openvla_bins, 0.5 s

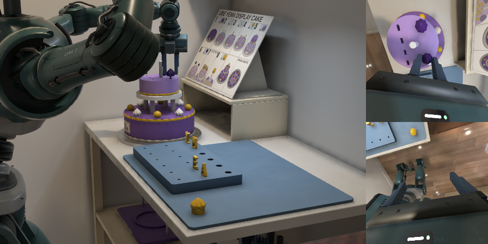R -101 -117 1161, 1 97 26, 36 24 -90, 110. L -41 -171 1912, 0 87 49, 100 0 -1, 26. Base. Camera 557, -1 -97 -26

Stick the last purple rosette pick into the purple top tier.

128 128 128 128 128 128 255 128 136 130 128 128 128 2 128 128 128
